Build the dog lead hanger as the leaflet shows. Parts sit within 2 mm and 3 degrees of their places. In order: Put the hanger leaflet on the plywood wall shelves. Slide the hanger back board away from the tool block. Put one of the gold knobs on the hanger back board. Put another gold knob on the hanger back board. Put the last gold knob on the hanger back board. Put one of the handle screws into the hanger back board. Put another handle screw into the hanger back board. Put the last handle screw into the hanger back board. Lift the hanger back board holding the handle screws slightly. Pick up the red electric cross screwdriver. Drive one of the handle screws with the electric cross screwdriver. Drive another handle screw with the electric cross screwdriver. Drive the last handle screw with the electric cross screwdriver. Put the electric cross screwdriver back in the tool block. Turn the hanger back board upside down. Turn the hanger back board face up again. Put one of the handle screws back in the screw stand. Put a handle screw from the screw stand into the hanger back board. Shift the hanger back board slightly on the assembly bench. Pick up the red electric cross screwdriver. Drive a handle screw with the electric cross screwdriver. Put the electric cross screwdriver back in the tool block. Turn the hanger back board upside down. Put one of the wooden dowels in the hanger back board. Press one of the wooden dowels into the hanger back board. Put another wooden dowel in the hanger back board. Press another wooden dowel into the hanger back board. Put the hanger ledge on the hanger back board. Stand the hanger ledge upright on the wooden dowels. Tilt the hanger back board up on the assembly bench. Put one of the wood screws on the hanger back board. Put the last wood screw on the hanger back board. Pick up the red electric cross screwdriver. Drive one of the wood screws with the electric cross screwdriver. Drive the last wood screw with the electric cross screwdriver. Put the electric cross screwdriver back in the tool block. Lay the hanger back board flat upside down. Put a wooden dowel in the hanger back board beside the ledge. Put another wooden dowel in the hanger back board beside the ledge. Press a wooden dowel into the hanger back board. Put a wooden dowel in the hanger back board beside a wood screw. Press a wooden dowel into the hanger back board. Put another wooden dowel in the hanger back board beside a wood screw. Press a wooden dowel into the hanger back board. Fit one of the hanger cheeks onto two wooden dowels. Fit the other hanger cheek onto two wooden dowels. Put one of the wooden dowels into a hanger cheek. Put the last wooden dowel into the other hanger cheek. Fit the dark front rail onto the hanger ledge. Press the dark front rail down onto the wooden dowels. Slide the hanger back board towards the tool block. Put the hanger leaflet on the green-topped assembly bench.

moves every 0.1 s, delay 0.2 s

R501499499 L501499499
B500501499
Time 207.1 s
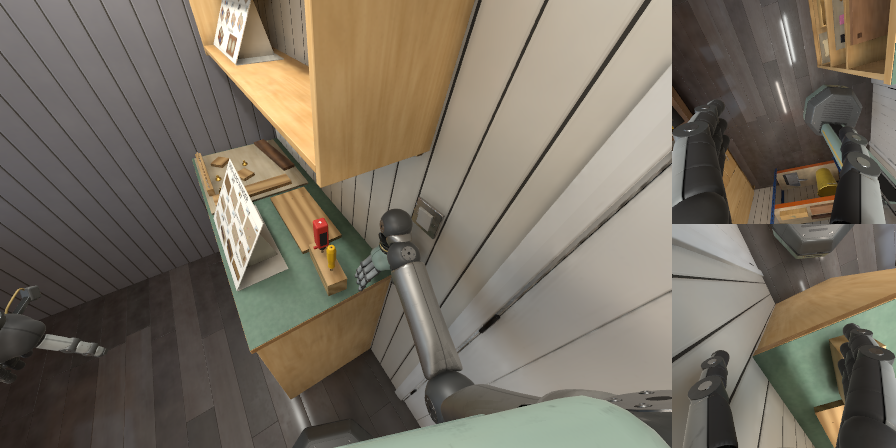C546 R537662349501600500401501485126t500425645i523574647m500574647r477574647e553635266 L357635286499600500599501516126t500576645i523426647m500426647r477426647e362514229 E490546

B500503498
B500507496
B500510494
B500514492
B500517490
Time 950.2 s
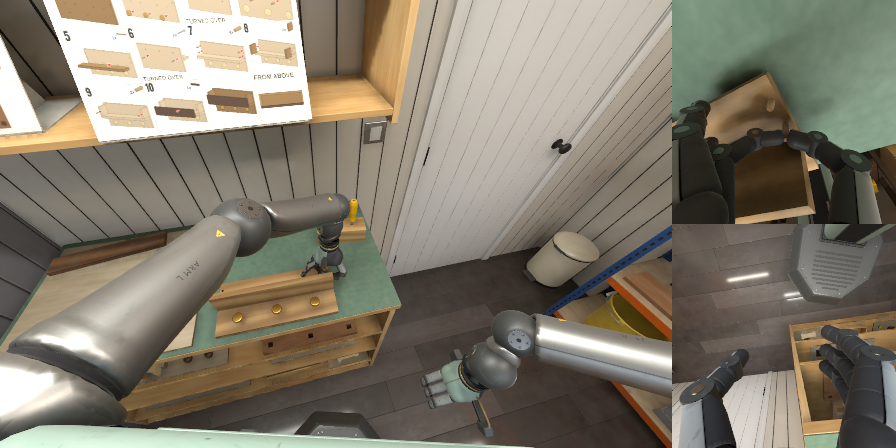C547 R571685276500600500401500485083t500449645i523550647m500549647r477550647e634582253 L491685359496599487595500468002t500512629i523416642m500493631r477416642e458575315 E502547

hold
L498500497
L498501497
L498502497
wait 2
L498501497
hold
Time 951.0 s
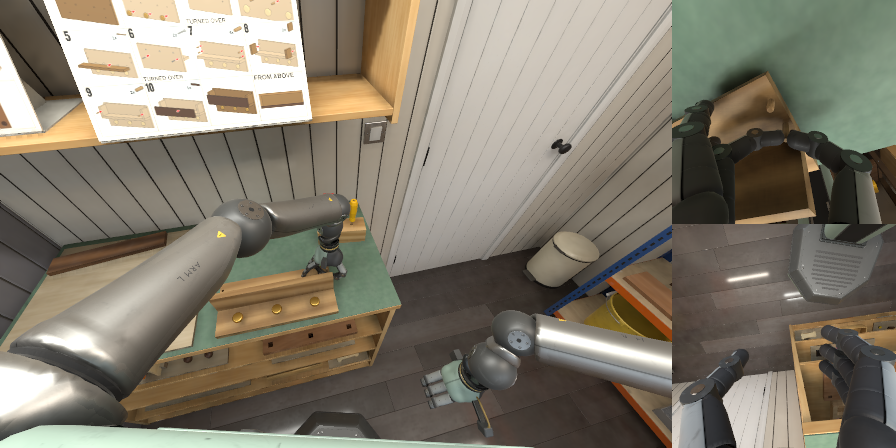C547 R571685276500600500401500485083t500449645i523550647m500549647r477550647e634582253 L491686359496599487595500468002t500512629i523417643m500493630r477417642e458575315 E502547

hold
Lt500498499m500503499
Lt500500501m500501500
Lt500501500m500499500
hold
Lt500502500m500498500
Lt500502500m500498500
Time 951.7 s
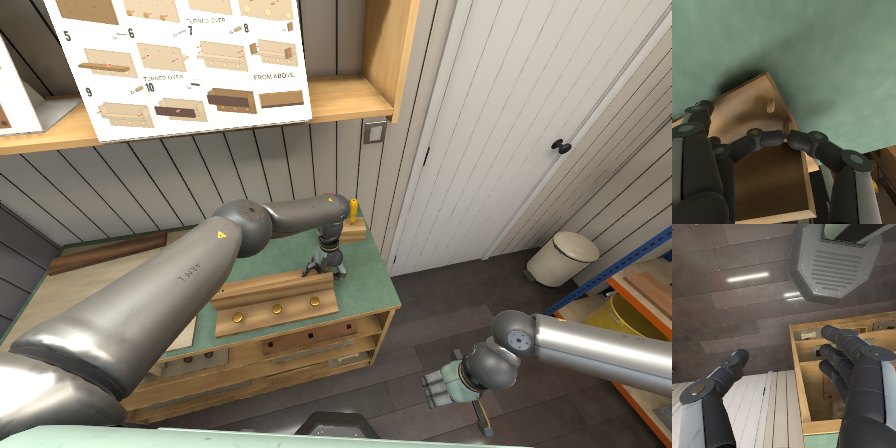C547 R571685276500600500401500485083t500449645i523550647m500549647r477550647e634582253 L491686359496599487595500468002t500513629i523417643m500493630r477417642e458575315 E502547

Lt500505500m500495500
Lt500506500
L499499498t500504500i500499499r500499499
Lt500501500i500490494m500497500r500490494
Lt500498500i500487491r500486491
Li500487491r500486491
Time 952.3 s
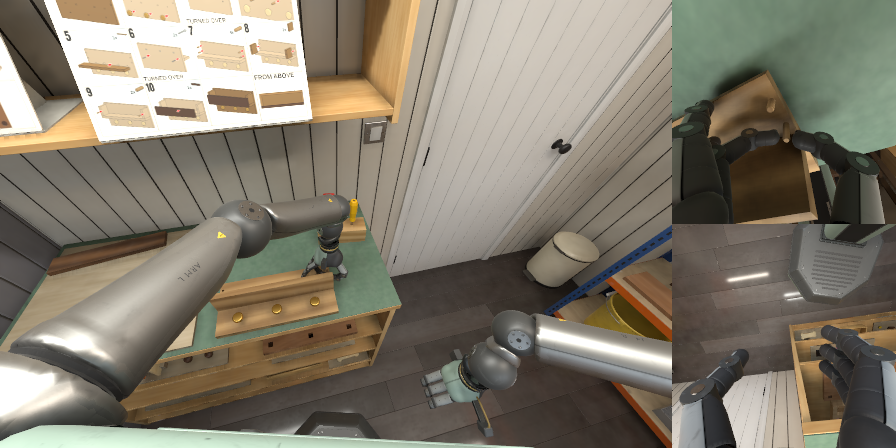C547 R571685276500600500401500485083t500449645i523550647m500549647r477550647e634582253 L491686359496599487595500468014t500519629i523417643m500487630r477417642e458576315 E502547

Li500490492r500490493
Lr500493495
Li500496497
hold
Li500498499
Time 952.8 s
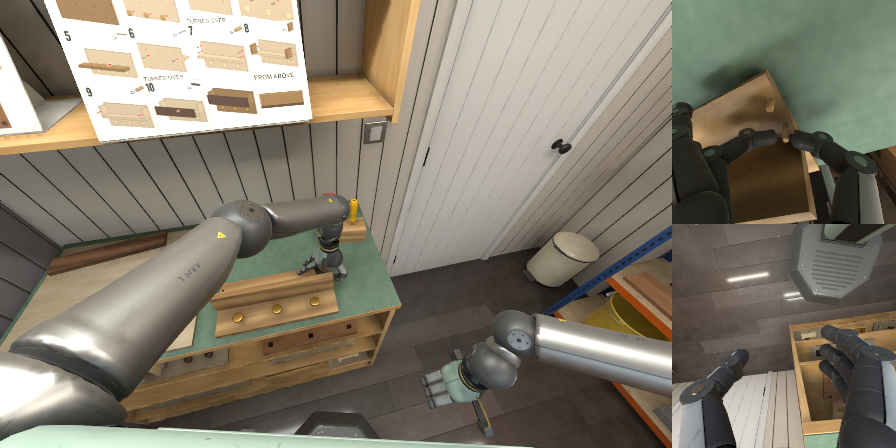C547 R571685276500600500401500485083t500449645i523550647m500549647r477550647e634582253 L491686359496599487595500468014t500517629i523401632m500485630r477399631e458576315 E502547

Lr500499499
Li500499499
hold
hold
Li500497497
L498498498i500497498
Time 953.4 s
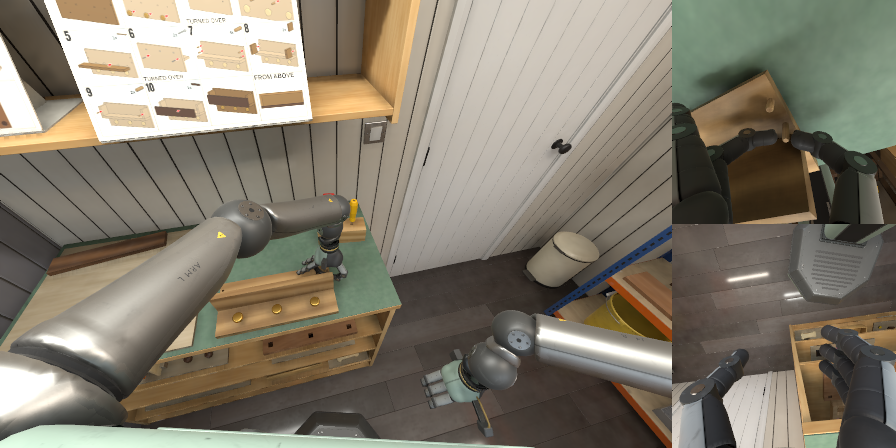C547 R571685276500600500401500485083t500449645i523550647m500549647r477550647e634582253 L491686359496599487595500468014t500517629i523399631m500485630r477399630e458576315 E502547

L498494498r500498498
L498490499
L497491499
L494495499
L492498500
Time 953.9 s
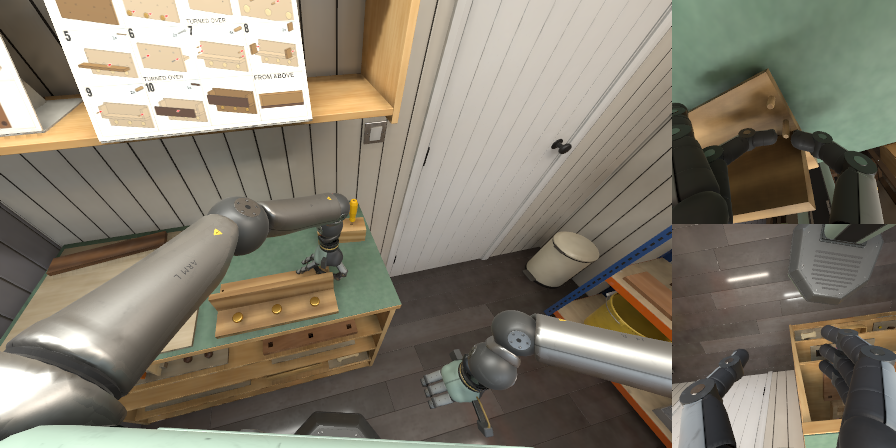C547 R571685276500600500401500485083t500449645i523550647m500549647r477550647e634582253 L491685358496599487595500468014t500517629i523398630m500485630r477399630e457574316 E502547

L492499501
L494501500
L496504499
L498507498
L498509498
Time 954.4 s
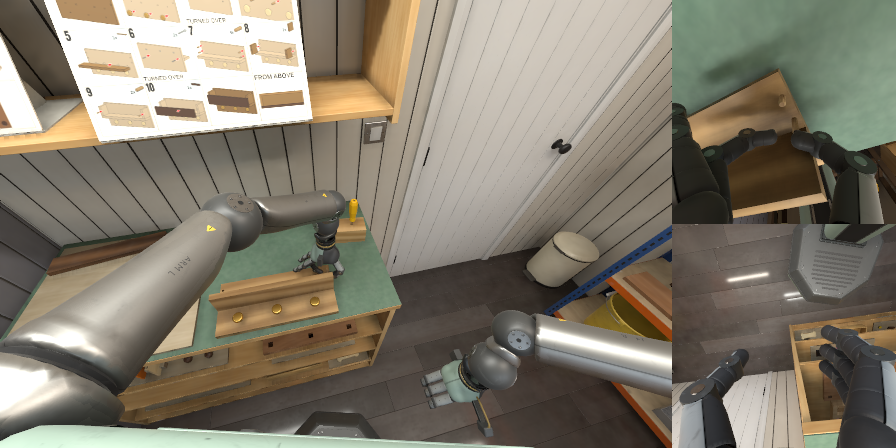C547 R571685276500600500401500485083t500449645i523550647m500549647r477550647e634582253 L489684360496599487595500468014t500517629i523398629m500485630r477399631e455573317 E502547

L498512498
L497512499
L497510499t500502503
Lt500503505
hold
